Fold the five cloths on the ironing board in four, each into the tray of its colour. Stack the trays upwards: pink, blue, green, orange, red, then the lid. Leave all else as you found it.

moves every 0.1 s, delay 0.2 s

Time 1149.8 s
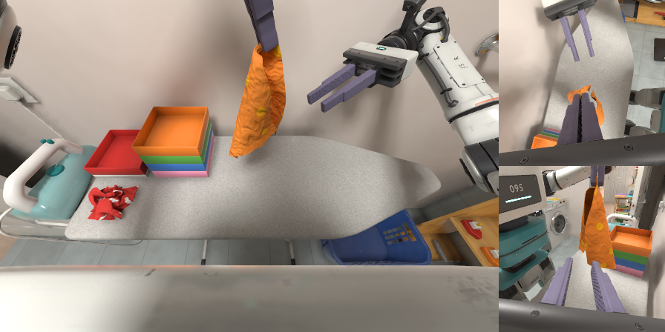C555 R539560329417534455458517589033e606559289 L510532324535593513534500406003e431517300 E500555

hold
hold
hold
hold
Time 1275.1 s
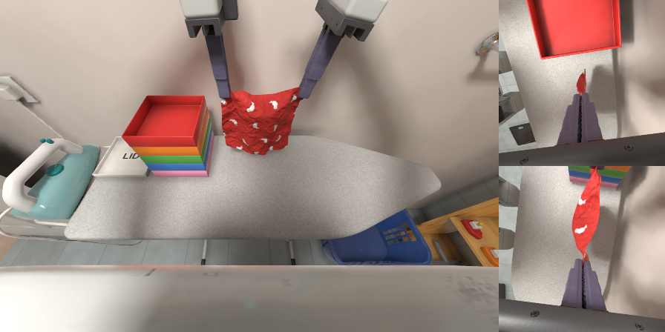C555 R534562338483598501499499600002e602522292 L489562337504600502500498600003e426503293 E500555

R503521496503500501500 L500521497503500501500
R501521493503500500500 L500521493503500500500
R500520488504500500500 L500520487504500500500
R500519483504500500500 L500519484504500500500
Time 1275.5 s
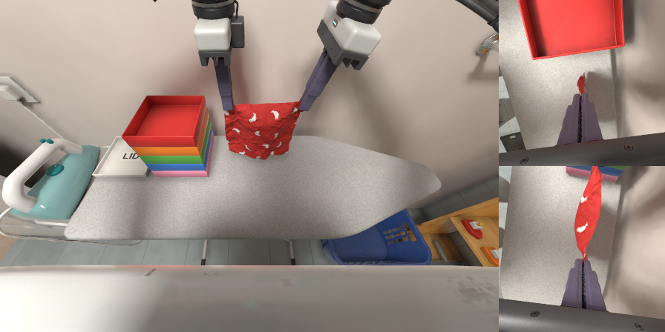C555 R536571337481598506499494600002e607527290 L490571337501600506499494600003e424505293 E500555

R501518481504500500500 L500518482504500500500
R501519481504500500500 L499518481504500500500
R500519481503500500500 L499519481503500500500e493497496
R500519480502500500500 L500519480503500500500
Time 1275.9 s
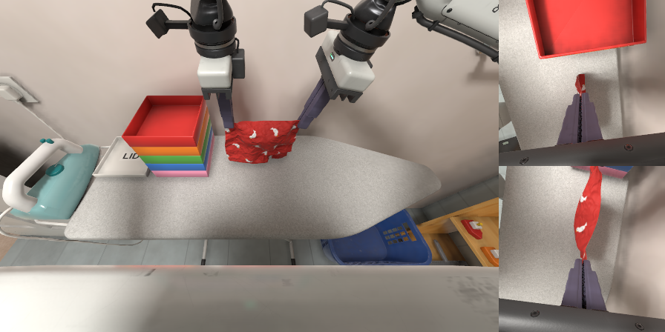C555 R536581329481597513499487599002e614531286 L490581329501599514500486599003e420505292 E500555

R500518480502500500500 L500518480
R500518479502500500500 L500518479502500500500
R500518479 L500518479
R500517479 L500518478
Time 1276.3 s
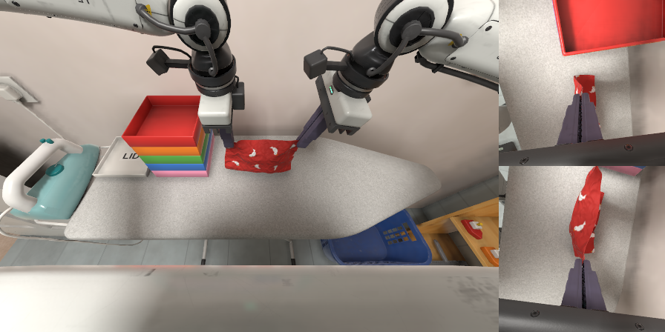C555 R536589320481597517499483599002e618535282 L490589320501598517500483598003e418505291 E500555

R500517478 L500518478
R500517478 L500517478499500500500
R500516478498500500500 L500516478497500500500
R501515478496501500500e504504496 L500515478496500500500
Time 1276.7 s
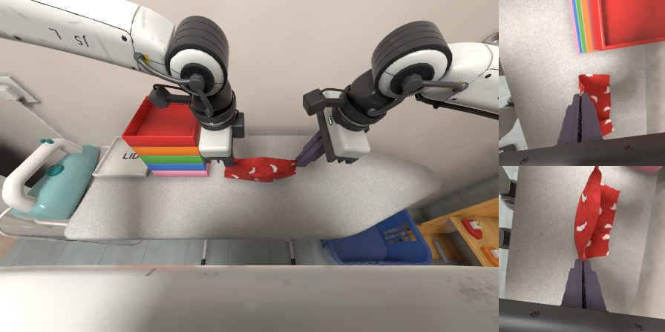C555 R536596311481597517499483598002e621538279 L490596311501598518500482598003e418506292 E500555

R500514478495500500500e505502496 L500514478496500500500
R500513477495500500500 L500513478495500500500
R500511478494500500500 L500511478494500500500
R500509479493500500500 L500509479493500500500
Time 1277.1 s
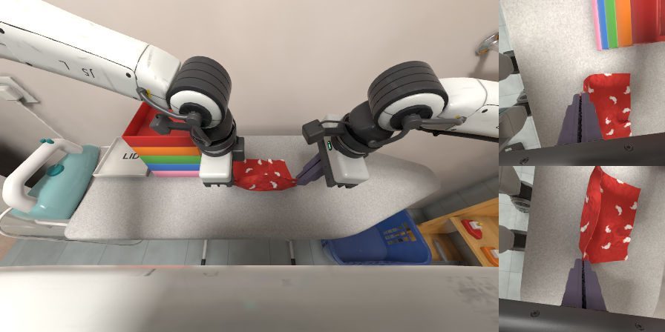C555 R536603300481598511499489599002e622540278 L490603300501599511500489599003e419509293 E500555

R500507482494500500500 L500507482494500500500e501502502
R499505485495500500500e501491499 L500505486495500500500e501498500
R500504488496500500500e499466499 L500504488496500500500e500502501
R501502493497500500500e500464498 L500502492
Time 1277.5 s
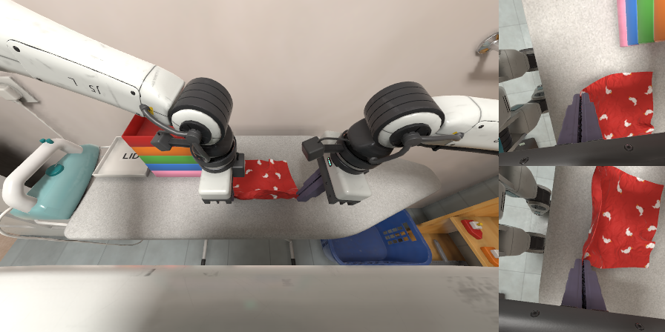C555 R536606292481598502499498600002e622539277 L490606293501600503500497600003e420510294 E500555

Re498482499
L500500500
R500500500
R500500500
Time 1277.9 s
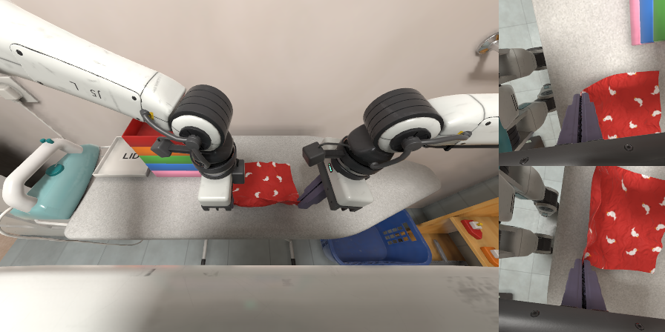C555 R536607290481598499499500600002e622530277 L490607290501600501500499600003e420511295 E500555

hold
hold
hold
hold
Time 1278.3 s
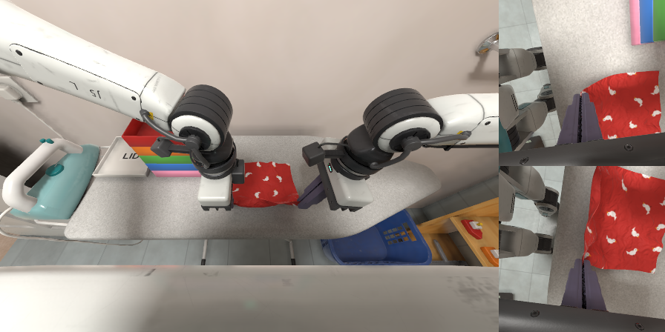C555 R536607290481598499499500600002e622530277 L490607291501600501500499600003e420511295 E500555

hold
R499494507500501501500 L499494506498499500500
R499488514499501502500 L499488513497499499500
R499487520497500502500 L498488519497500499500
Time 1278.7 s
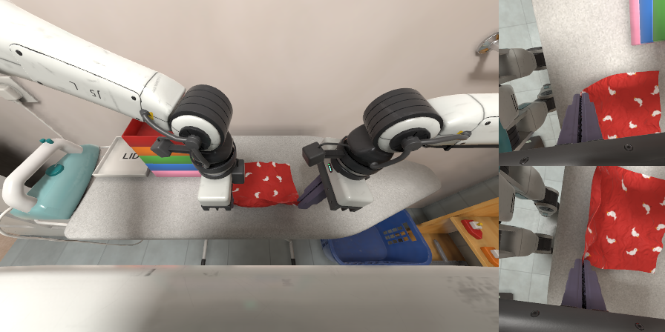C555 R536606292481598500500500600002e622530277 L490606292501600500499500600003e419511294 E500555

R499490523496500501500 L499490522496500500500
R499495525496500500500 L499494525495500501500
R499498527495500500500 L499498527494500500500
R498500528493501500500 L498499528494500500500
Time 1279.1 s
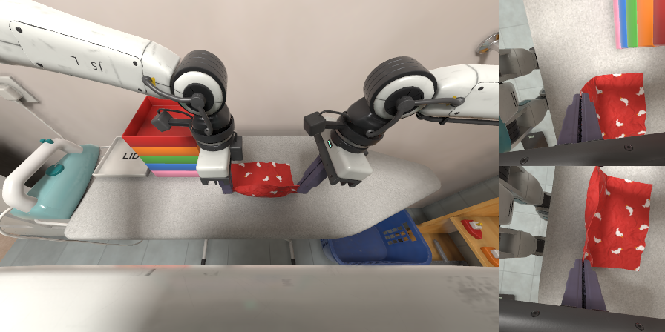C555 R536601303479598493500507600002e620529279 L489601302502600492499508600003e417513294 E500555

R498502528493501500500 L498501529493500500500
R499507527493500500500 L499506528493500500500
R500512526492500500500 L500512526492500500500
R500516524492500500500 L500516523492500500500
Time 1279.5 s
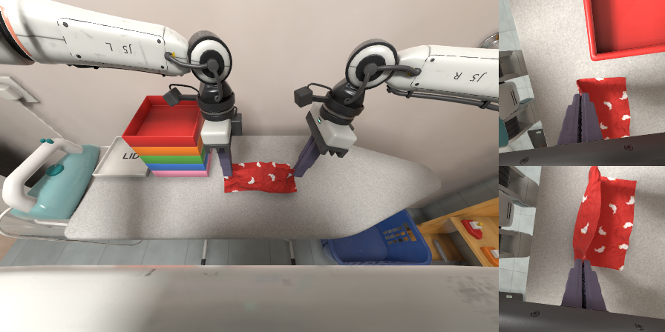C555 R535602313479596484500517599002e613531286 L488602313502598482499518598003e419519297 E500555

R500518521492500500500 L500518521492500500500
R500519517492500500500 L500519518492500500500
R500520515492500499500 L500520515493500500500
R500520513494500499500 L500520512494500500500
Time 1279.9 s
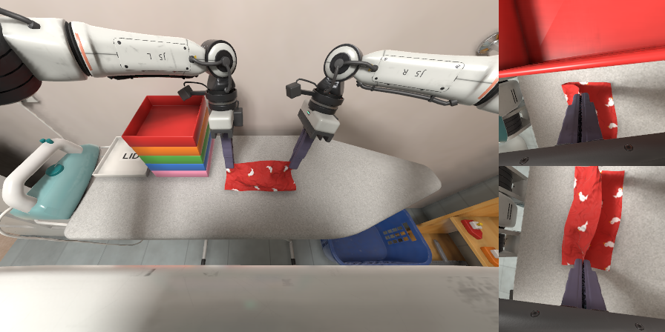C555 R535610322479593471500530595002e605537292 L488610323502595469499531595003e427528301 E500555

R500518509495500500500 L499518509495500500500
R500511505 L500510504
L500503501
hold
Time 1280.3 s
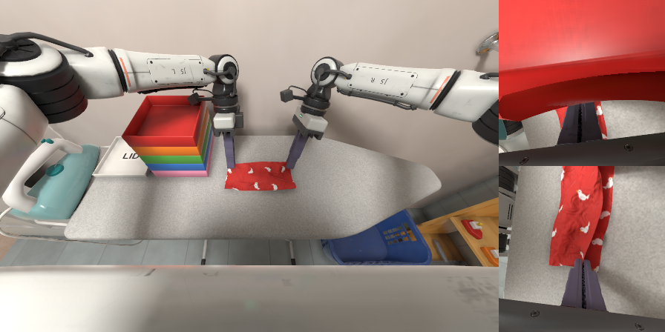C555 R535617326479591463499538593002e598542296 L488617326502592462499538592003e433536303 E500555

hold
hold
R500499502500501500511 L500500504500500500510
R500499503499501500526 L500499507500500500525
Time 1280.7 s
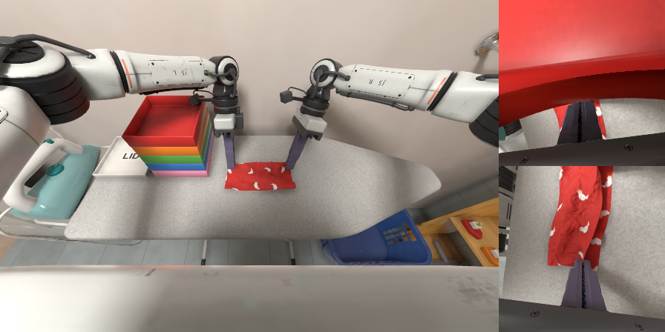C555 R535617327479591464500537593002e598541296 L488617327502593463499537593003e433535303 E500555

R500499504 L501499507
R500499505500500500539 L500499507500500500524
R500497506501500500500 L500497508501500500500
R500495506502500499525 L500495508502500500509
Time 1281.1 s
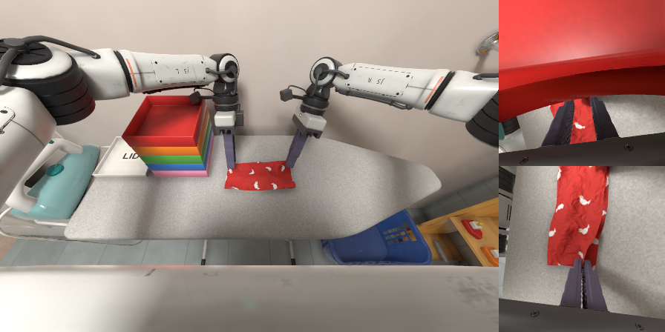C555 R535617329479591464500537593036e597542297 L488616330502593463499537593041e435536303 E500555

R500494505503500499500 L500494506503500500500
R500493504504500500500 L500493504503500500500
R500492503504500501500 L500492503504500500500
R500491501504500500500 L501491502505500500500
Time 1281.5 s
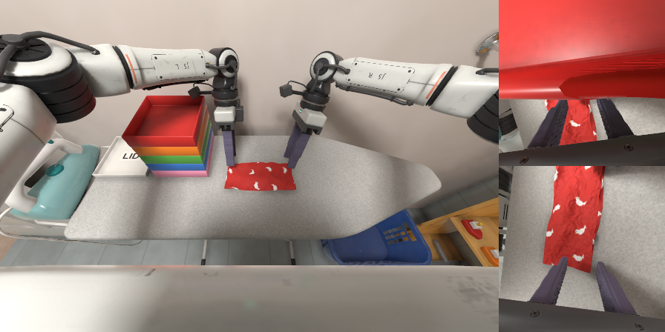C555 R535614331480592467501533594050e597540297 L488614332502594466499534594050e435534303 E500555

R500491501505500500500 L500491500505500500500e493486498
R500492500505500500500 L499492499505500500500
R500493499504500500500 L500492499504500500500
R500492499504500500500 L500492498504500500500
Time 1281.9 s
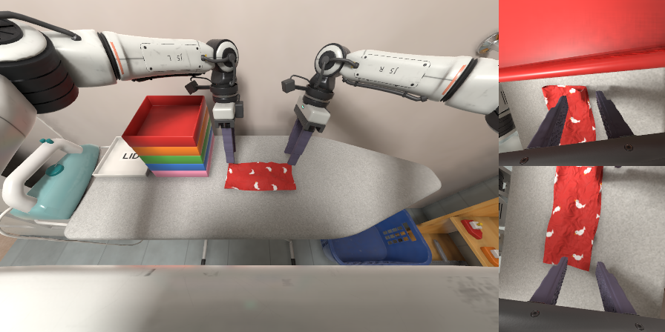C555 R535610331479595475501526597050e601537295 L488610332502597474500526597050e431529302 E500555

R500492499504500500500e506491496 L500493497503500500500
R500493498503500500500 L500494497503500500500
L500496498
hold
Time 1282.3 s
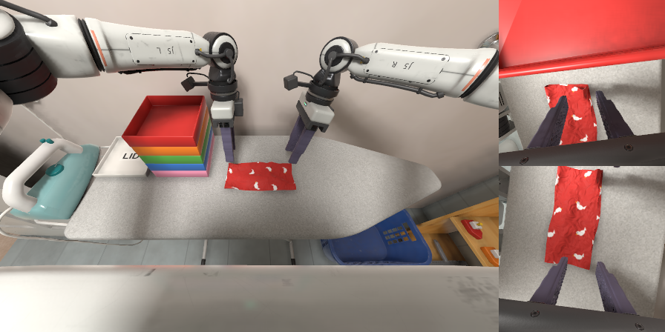C555 R535607330479596479500521598050e603534293 L488607331502598479500521598050e429525301 E500555

hold
hold
R501501492504500502491 L509502494504500496491
R501503485508500504479 L518504487508499492479
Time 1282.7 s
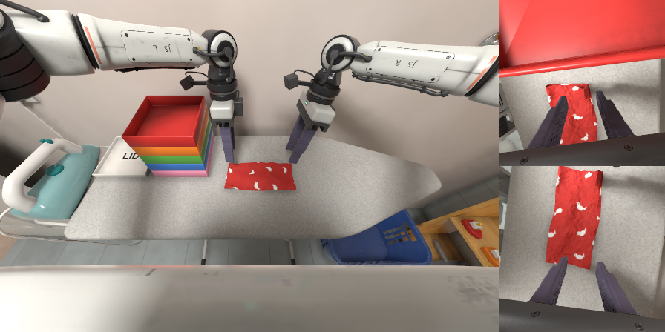C555 R535607330479596480500520598050e603534293 L489607331503598480500520598050e428525301 E500555

R501503481510500505500 L523504483510499489500
R500504481510500505473 L526505482510499488471
R500505481509500506500 L529506481509499487500
R500505480507500506492 L531506479508499487492
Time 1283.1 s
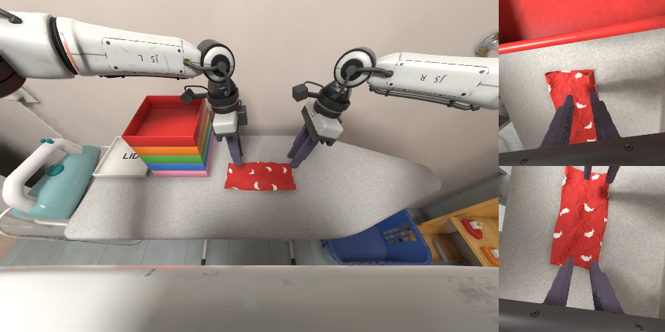C555 R535609323473596493500507600017e614534285 L498609325516598493500507600018e421524299 E500555

R500504479504500506500 L532505477504499489500
R500505479501500506492 L533504477501500490491e507504503
R500506481500500506500 L532505479500500491500e510505504
R499508484500499505500 L528508481499500492500e509507504
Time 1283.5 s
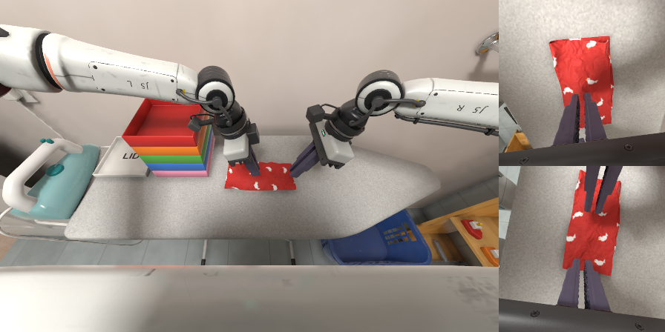C555 R535611314464593500500500600000e623537276 L512611315533594500500500600000e420525299 E500555

R499512488500499504500 L523512486499500494500
R500515493499500503500 L518515491500500496500
R500511496499500502500 L510511496
L503504499500500499500
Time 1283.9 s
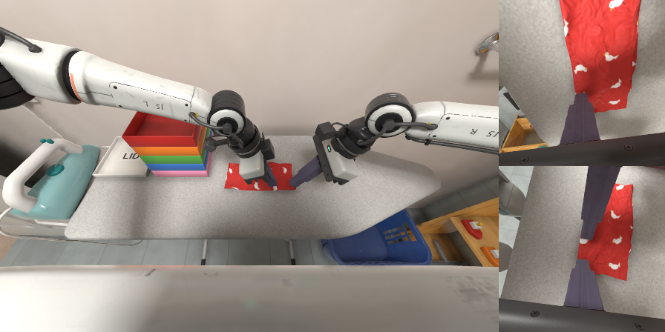C555 R535616309458591500499500600000e627540272 L522616309541591500500500600000e424529301 E500555

hold
hold
R501503500 L500502500
R500506500 L501504500
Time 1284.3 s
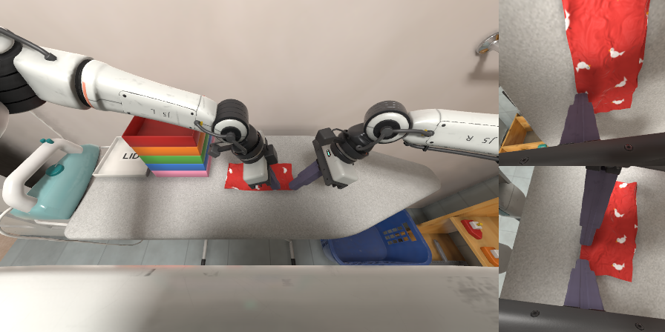C555 R535617308458591500499500600000e627540271 L523617308542591500500500600000e425529301 E500555

R500507499500501500500 L501506500
R500506499 L501505500
R500504499 L500503499
hold
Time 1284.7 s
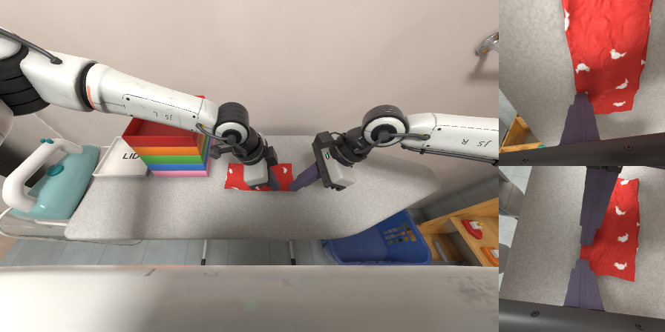C555 R535619308458591500500500600000e627541271 L523619308542591500500500600000e425531301 E500555

L500500500
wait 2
R500501500
R499502500
R499503500
R499503500 L500500500500500499500
hold
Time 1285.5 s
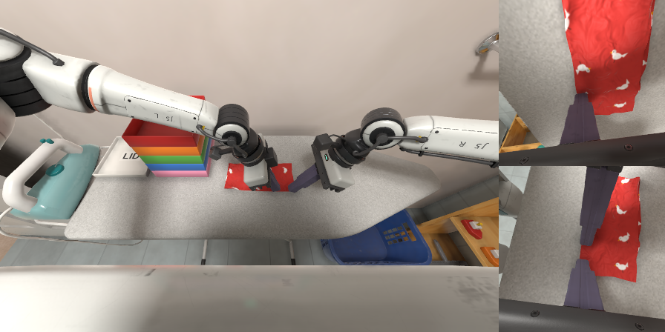C555 R535620308458591500500500600000e627542272 L523619308542591500500500600000e425531302 E500555

hold
hold
L499501500
L496501500
L494501500500500501500
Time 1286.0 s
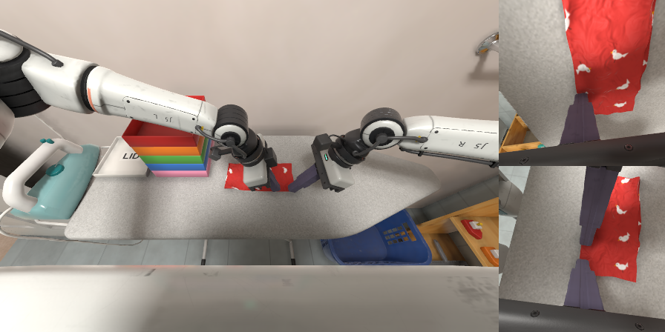C555 R535620308458591500500500600000e627542272 L523619308543590500500500600000e425531301 E500555

L494501500
L494501500500500501500
L494501501500500502500
L493501501500500504500
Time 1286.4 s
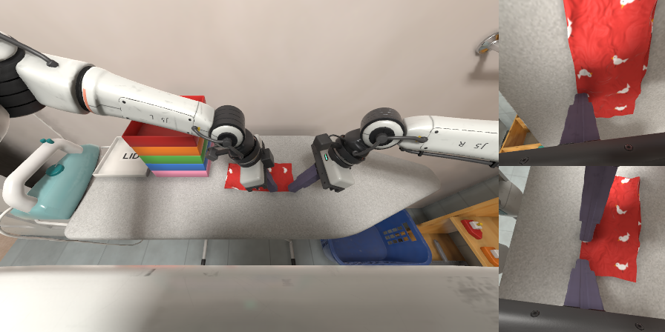C555 R535620308458591500500500600000e627542272 L520620308541591500500500600000e423531301 E500555

L493501500500500504500
L493500500500500504500
L493500500500500504500
L493501501500500504500
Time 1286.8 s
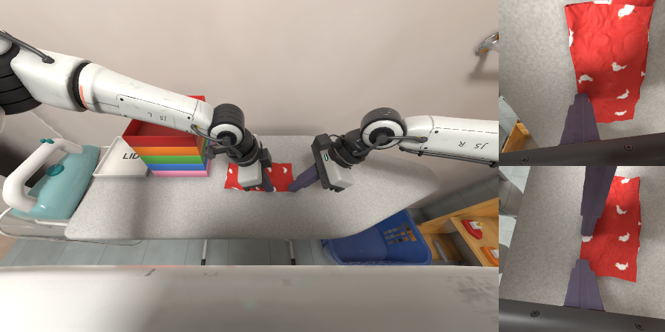C555 R535620308458591500500500600000e627542272 L518620308537593500500500600000e424529301 E500555

L493501500500500504500
L494500500500500504500
L494500500500500504500
L493501501500500503500
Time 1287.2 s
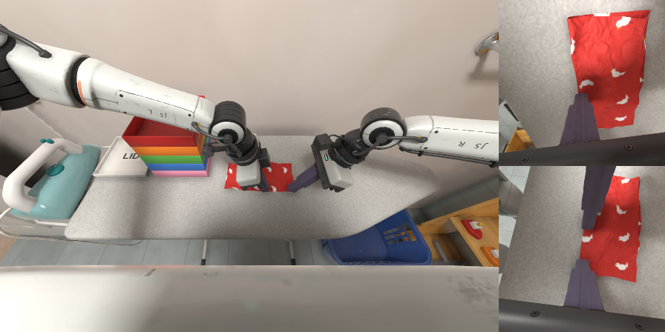C555 R535620308458591500500500600000e627542272 L515620308531595500500500600000e425527301 E500555

L493501501500500503500
L493501500500500504500
L494500500500500504500
L493500501500500504500
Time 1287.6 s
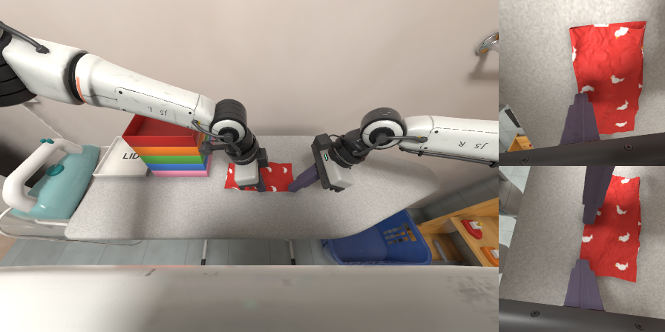C555 R535620308458591500500500600000e627542272 L512620308526597501500500600000e425526301 E500555

L493500501500500503500
L494501500500500503500
L493501500500500504500
L493500501500500504500
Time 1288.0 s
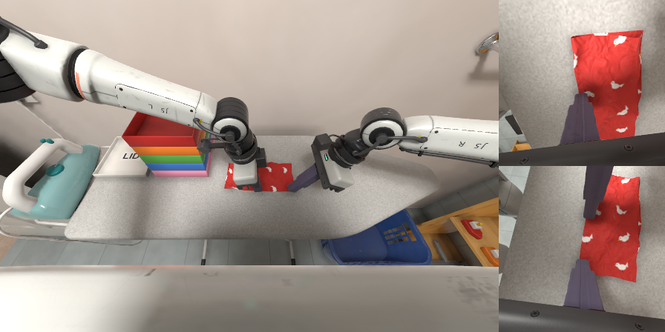C555 R535620308458591500500500600000e627542272 L509620308521598501500499600000e426525301 E500555

L494500501500500503500
L493501500500500503500
L493501500500500503500
L494501501500500503500
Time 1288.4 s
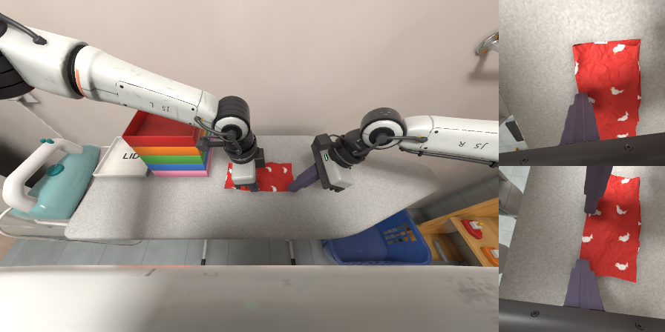C555 R535620308458591500500500600000e627542272 L506620308515599501500499600000e427524301 E500555

L494501501500500504500
L493500500500500504500
L493500500500500503500
L493501500499500503500e502494499
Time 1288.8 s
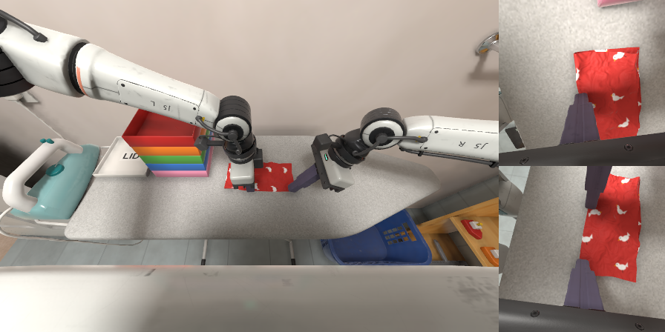C555 R535620308458591500500500600000e627542272 L503621308511599501500499600000e428523301 E500555

L493501500499500503500e503494499
L494500501500500503500e504498500
L493500500500500503500
L494500500500500503500
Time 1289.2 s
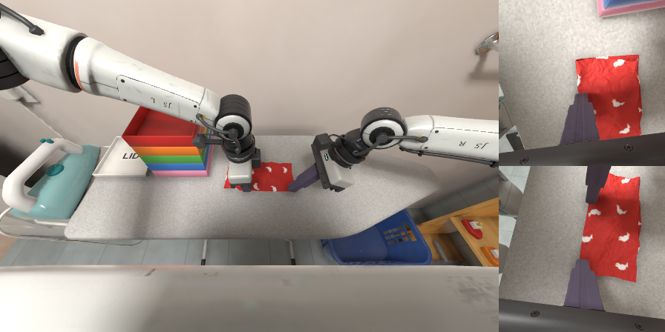C555 R535620308458591500500500600000e627542272 L500621308506600500500500600000e429521300 E500555

L493500500500500503500
L493500501500500503500
L494501501500500503500
L494501500
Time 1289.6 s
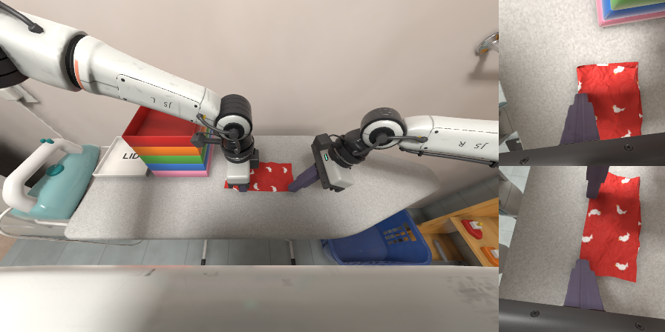C555 R535620308458591500500500600000e627542272 L497621308501600500500500600000e429520300 E500555

L494500500500500502500
L493500500500500503500
L494500500500500503500
L494500500500500502500
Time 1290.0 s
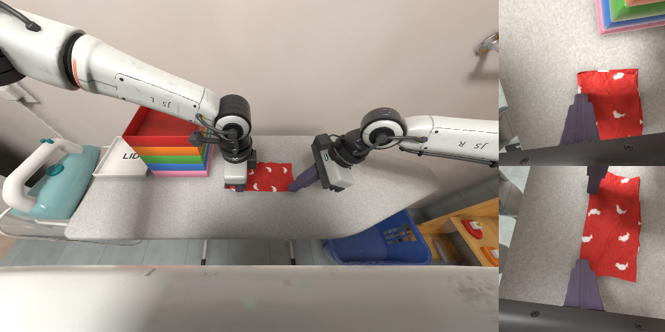C555 R535620308458591500500500600000e627542272 L494621308497600500500500600000e429520300 E500555

L494500501
L494500501500500501500
L493500500500500502500
L493500500
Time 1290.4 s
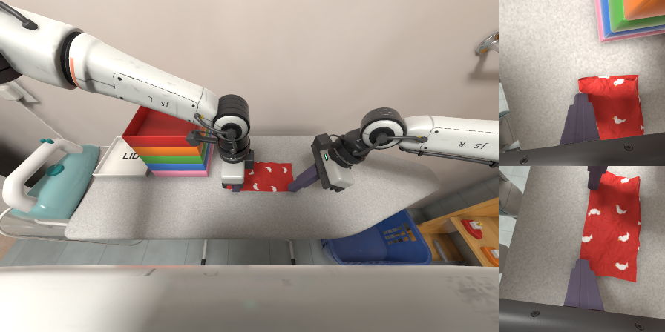C555 R535620308458591500500500600000e627542272 L492621308496600500500500600000e428519300 E500555

L494500500
L494501500500500501500
L494501500
L494500501500500501500
